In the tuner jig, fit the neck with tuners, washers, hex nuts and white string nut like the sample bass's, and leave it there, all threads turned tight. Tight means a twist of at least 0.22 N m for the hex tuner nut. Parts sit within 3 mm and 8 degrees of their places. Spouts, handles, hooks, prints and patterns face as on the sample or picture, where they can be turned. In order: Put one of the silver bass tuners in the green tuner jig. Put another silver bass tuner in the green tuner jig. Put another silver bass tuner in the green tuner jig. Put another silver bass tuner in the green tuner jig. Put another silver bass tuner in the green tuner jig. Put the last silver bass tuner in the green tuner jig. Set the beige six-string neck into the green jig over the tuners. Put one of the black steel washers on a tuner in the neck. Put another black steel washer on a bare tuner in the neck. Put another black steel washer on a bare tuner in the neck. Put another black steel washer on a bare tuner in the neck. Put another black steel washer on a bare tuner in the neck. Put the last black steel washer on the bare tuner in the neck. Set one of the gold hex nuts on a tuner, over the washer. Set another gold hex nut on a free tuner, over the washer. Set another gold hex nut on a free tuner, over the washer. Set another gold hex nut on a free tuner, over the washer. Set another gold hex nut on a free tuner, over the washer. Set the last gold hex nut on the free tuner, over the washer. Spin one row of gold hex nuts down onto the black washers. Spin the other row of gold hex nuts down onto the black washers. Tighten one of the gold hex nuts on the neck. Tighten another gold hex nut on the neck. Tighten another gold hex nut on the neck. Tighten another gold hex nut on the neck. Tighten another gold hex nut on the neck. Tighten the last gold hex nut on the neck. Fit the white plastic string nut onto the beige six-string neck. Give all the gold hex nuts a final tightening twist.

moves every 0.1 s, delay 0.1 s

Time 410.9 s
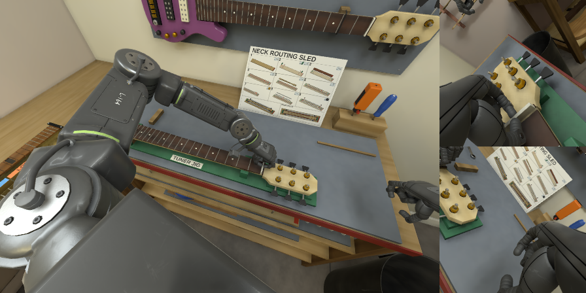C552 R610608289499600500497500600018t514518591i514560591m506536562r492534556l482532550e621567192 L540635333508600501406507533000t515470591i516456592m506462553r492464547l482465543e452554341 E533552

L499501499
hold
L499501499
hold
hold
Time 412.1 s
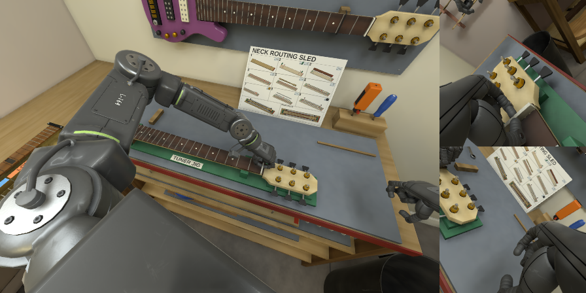C552 R610608290499600500497500600018t514518591i514560591m506536562r492534556l482532550e621567192 L540636333508600501406507533000t515470591i516456592m506462553r492464547l482465543e452555341 E533552

hold
L499500499
hold
hold
L499497499
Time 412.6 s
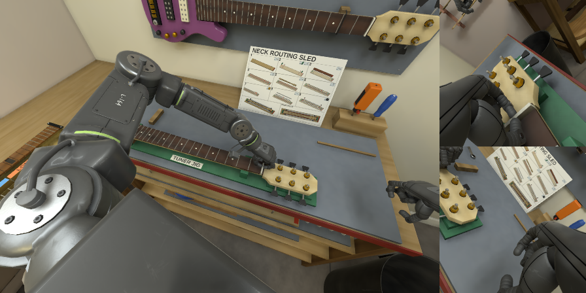C552 R610609289499600500497500600018t514518591i514560591m506536562r492534556l482532550e621567192 L540637333508600501406507534000t515470591i516456592m506462553r492464547l482465543e452555341 E533552

L499495499500501500500
L499487499
Re500501501 L499480499e497487500
L499470499t500495498i501506496
L499464498
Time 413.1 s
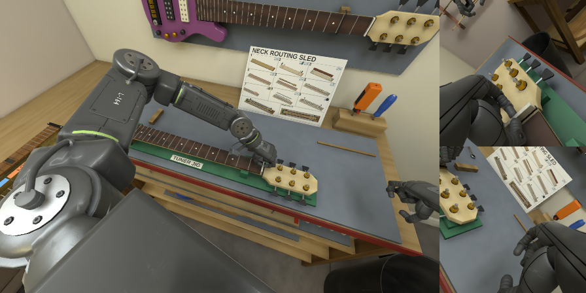C552 R610609289499600500497500600018t514518591i514560591m506536562r492534556l482532550e621567192 L540633333508600501406507534000t515470591i516456592m506462553r492464547l482465543e451553341 E533552

L500464498
L500468498
L500480499
L500492499
L500507499
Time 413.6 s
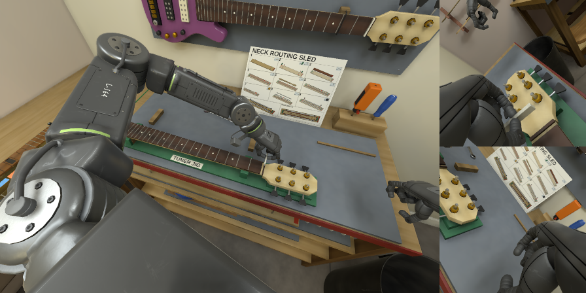C552 R610609290499600500497500600018t514518591i514560591m506536562r492534556l482532550e621568192 L540621333508600501406507534000t515470591i516456592m506462553r492464547l482465543e449546341 E533552

L500520499
L499529499e508516502
L499534499e510516502
Re500502502 L498530500e509516501
L499525499
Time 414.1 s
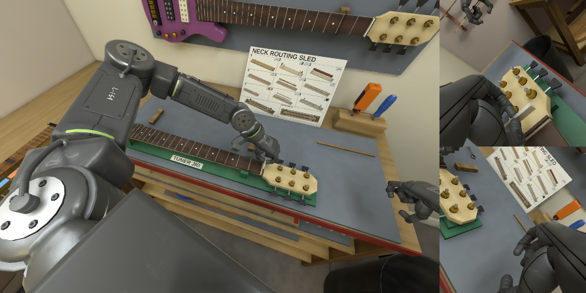C552 R610609290499600500497500600018t514518591i514560591m506536562r492534556l482532550e621568192 L540628333508600500406507534000t515470591i516456592m506462553r492464547l482465543e451550341 E533552

L499516499
L499511499
L499506499
L499504499
hold
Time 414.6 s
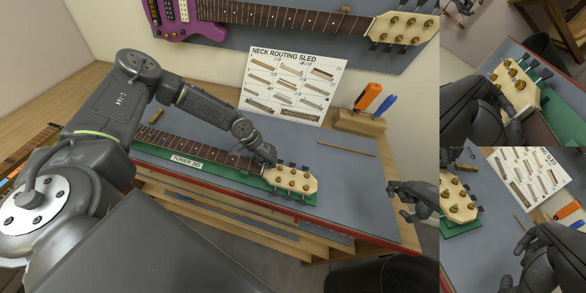C552 R610608289499600500497500600018t514518591i514560591m506536562r492534556l482532550e621568192 L540636333508600501406507534000t515470591i516456592m506462553r492464547l482465543e453554341 E533552

L499502499
hold
hold
L499500499
L499499499500501500500
L498499499
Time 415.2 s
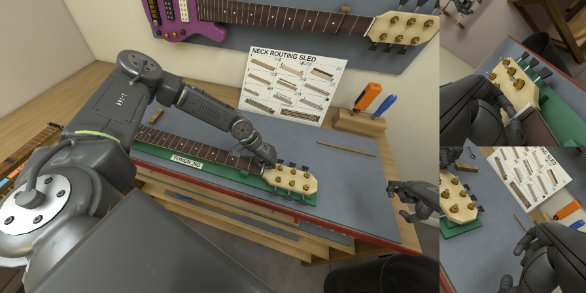C552 R610608290499600500497500600018t514518591i514560591m506536562r492534556l482532550e621568192 L540636333508600501406507534000t515470591i516456592m506462553r492464547l482465543e453555341 E533552

L497499499
R499499499 L497499500
hold
hold
L500500499
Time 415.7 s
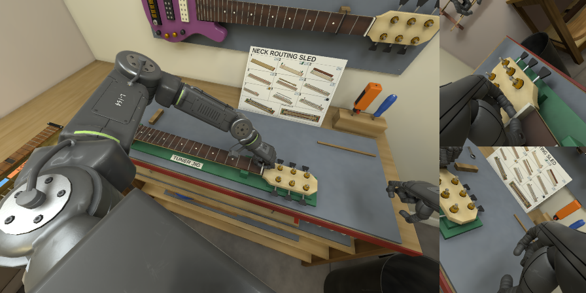C552 R610608289499600500497500600018t514518591i514560591m506536562r492534556l482532550e621568192 L540636333508600501407507535000t515470591i516456592m506462553r492464547l482465543e452555341 E533552

hold
hold
L500499499
hold
hold
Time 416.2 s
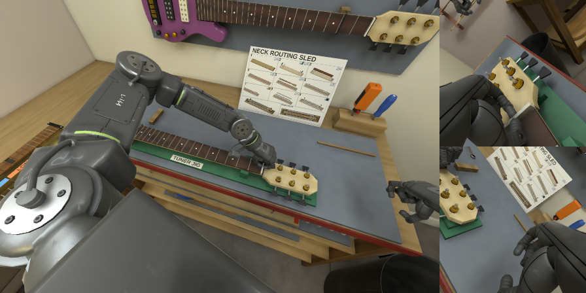C552 R610608289499600500497500600018t514518591i514560591m506536562r492534556l482532550e621568192 L540636333508600501407507535000t515470591i516456592m506462553r492464547l482465543e452555341 E533552

hold
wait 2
L500499499
hold
hold
Lt500497499i501503499
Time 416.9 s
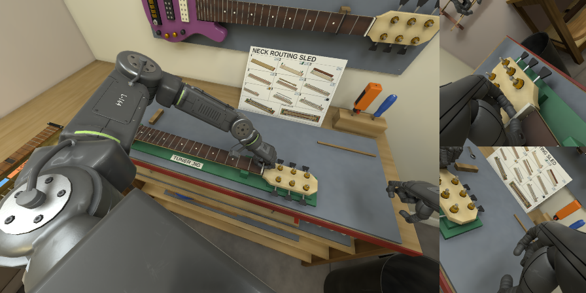C552 R610608289499600500497500600018t514518591i514560591m506536562r492534556l482532550e621568192 L540636333508600501407507535000t515470591i516456592m506462553r492464547l482465543e453555341 E533552

Lt500499500i500500501
Lt500501500i500499500
Lt500502500i500498499
Lt500503500i500498499
Lt500503500i499497500
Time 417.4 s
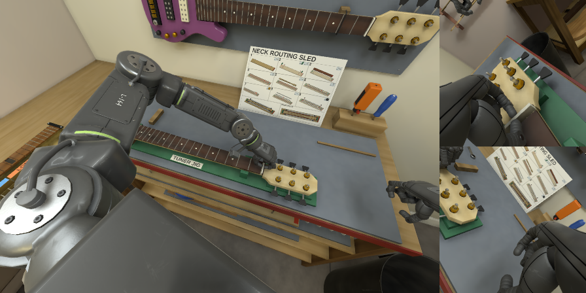C552 R610608289499600500497500600018t514518591i514560591m506536562r492534556l482532550e621568192 L540636333508600501407507535001t514472591i516454592m506462553r492464547l482465543e453555341 E533552

Lt500506500i499491500m500501503r500501503l500500502
Lt500504500m500500505l500501503
Lt500502500m499500505r500502506l500502505
Lm499500505r500501503
Lm500501504l500500502
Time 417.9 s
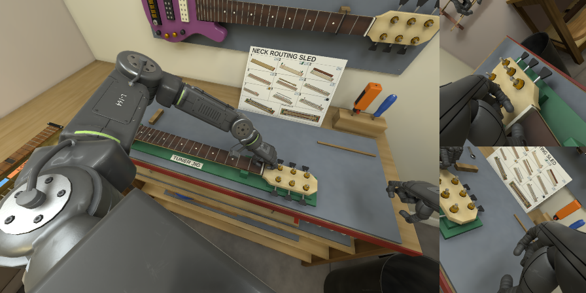C552 R610608289499600500497500600018t514518591i514560591m506536562r492534556l482532550e621568192 L540636333508600501407507535010t514477591i515445592m505462558r492466552l482467547e453555341 E533552

Lm500501503r500500502l501500501
L499499499l501500501
L499498499m500500501l500500501
L499493499r500500502l500500501
L499485499l500500501
L499482499
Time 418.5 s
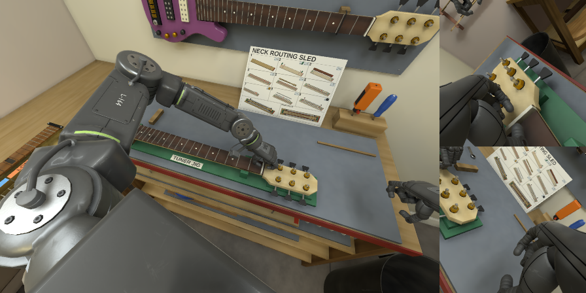C552 R610608289499600500497500600018t514518591i514560591m506536562r492534556l482532550e621568192 L540636333508600501407507535010t514477591i515445592m505463562r492466554l482467549e452555341 E533552

hold
hold
hold
hold
L499499499500496500500
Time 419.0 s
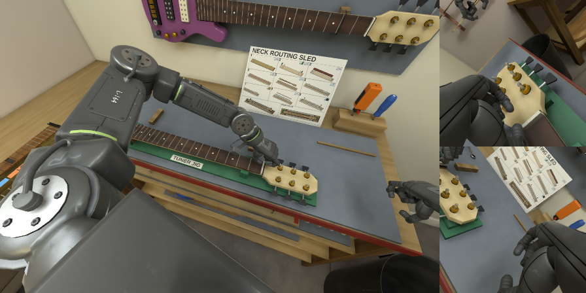C552 R610608289499600500497500600018t514518591i514560591m506536562r492534556l482532550e621568192 L540631333508600501407507535010t514477591i515445592m505463562r492466555l482467550e451552341 E533552

L499499499500491500500
L498499499500484501500e509478500
Re501498501 L498498498499479501500e506484501
L498498496498475501500
L498498496498470501500
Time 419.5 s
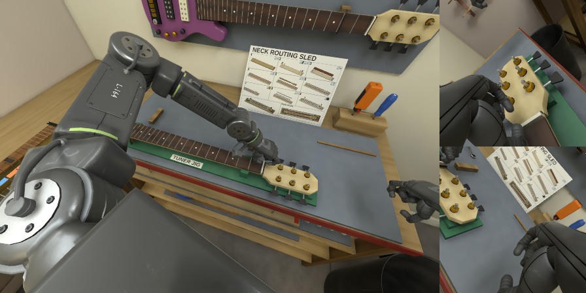C552 R610608289499600500497500600018t514518591i514560591m506536562r492534556l482532550e621568192 L540631333506600502402506518010t514477591i515445592m505463562r492466555l482467550e453546341 E533552

L498499498499465501500
L498497501500461500500
L498496502500460500500
L499497501499460500500
L499498500499461500500e510520498
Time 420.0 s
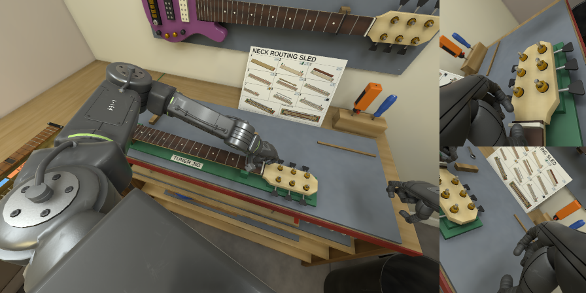C552 R610608289499600500497500600018t514518591i514560591m506536562r492534556l482532550e621567192 L539631332504600502405504469010t514477591i515445592m505463562r492466555l482467550e446560340 E533552

L499498499499461501500
L498498499499461501500e522510501
L498498499499462501500e527508501
L498499499499462501500e533500502
L499499498499462501500e541484504
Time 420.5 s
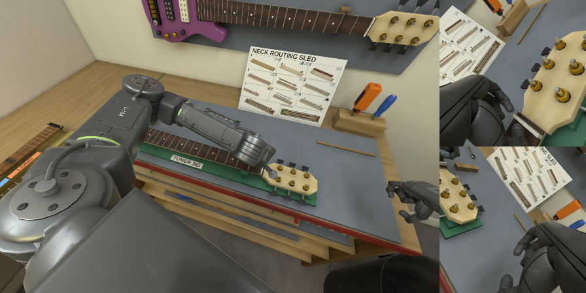C552 R610609290499600500497500600018t514518591i514560591m506536562r492534556l482532550e621567192 L539630333502600501435502424010t514477591i515445592m505463562r492466555l482467550e452567339 E533552

L499500497499462501500e555459504
L498500498499462501500e565441500
Re500501502 L497499501500461501500e567437493
L497499503500461502500e563445486
L497499502500460502500e556457482
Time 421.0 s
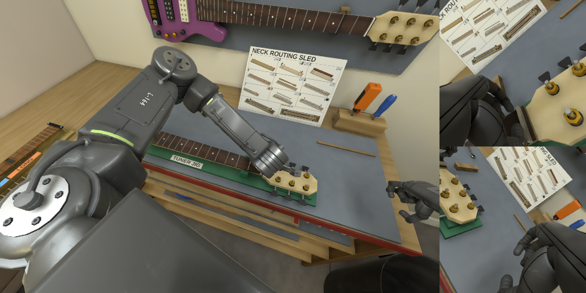C552 R610609289499600500497500600018t514518591i514560591m506536562r492534556l482532550e621567192 L539631332501600500483500401010t514477591i515445592m505463562r492466555l482467550e473552340 E533552

L497499501500461501500e549468480
L497500501500461501500e542477480
L498500501500461501500e536484481
L498500500500461501500e533489481
L499500500500461500500e528493483
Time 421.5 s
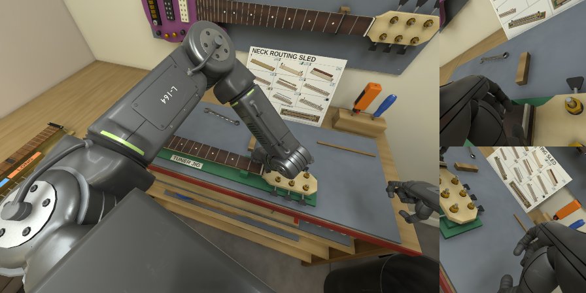C552 R610609289499600500497500600018t514518591i514560591m506536562r492534556l482532550e621567192 L538631332500600500537500407010t514477591i515445592m505463562r492466555l482467550e492539333 E533552

L499501499500462500500e525495484
L499501500500462500500e521498486
L499501500500462500500e519500487
L499501500500463500500e517501488
L499500499500467500500e515501489
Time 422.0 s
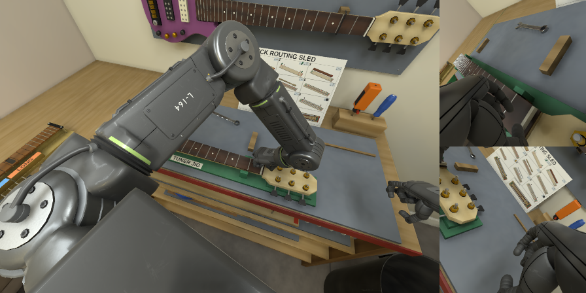C552 R610609289499600500497500600018t514518591i514560591m506536562r492534556l482532550e621567192 L538632332500600500580500440010t514477591i515445592m505463562r492466555l482467550e502537327 E533552

L498500499500474500500e513497489
L498500500500483500500e510497491
L498500500500491500500
hold
hold
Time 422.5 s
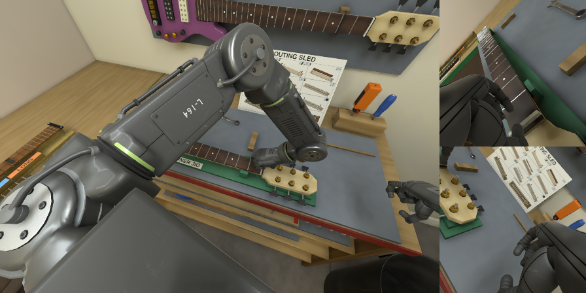C552 R610609289499600500497500600018t514518591i514560591m506536562r492534556l482532550e620567192 L538632332500600500594500467010t514477591i515445592m505463562r492466555l482467550e507536323 E533552

hold
L499499500
hold
L499502500
L498508499
L498514500
L498515500
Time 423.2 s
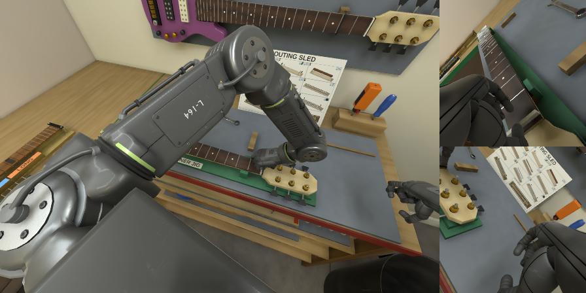C552 R610609289499600500497500600018t514518591i514560591m506536562r492534556l482532550e620567192 L538633332500600500594500467010t514477591i515445592m505463562r492466555l482467550e507537323 E533552

L498513500
hold
hold
hold
hold
Li499500500
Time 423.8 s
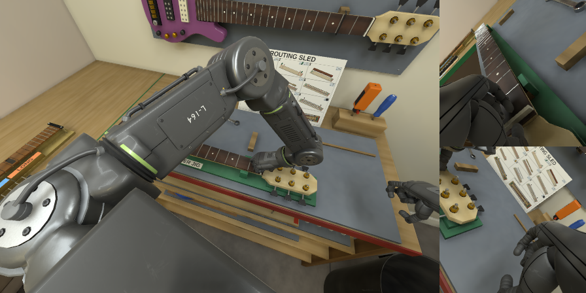C552 R610609289499600500497500600018t514518591i514560591m506536562r492534556l482532550e621567192 L538637333500600500594500467010t514477591i515445591m505463562r492466555l482467550e508541323 E533552

Lt500495499i500504500
hold
Li500504501
Lt500498500i500504500
Li500505500
Lt500499500i500505500
